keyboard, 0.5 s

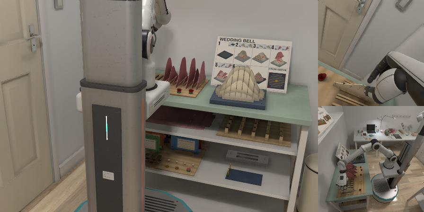R -125 476 2117, -8 100 1, -90 -7 44, 1, tips 21 50 176, 23 84 179, 9 62 106, -14 57 93, -30 55 85. Base. Camera 1372, 1 35 94, 100 -2 0

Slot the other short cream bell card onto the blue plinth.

> f19 s1
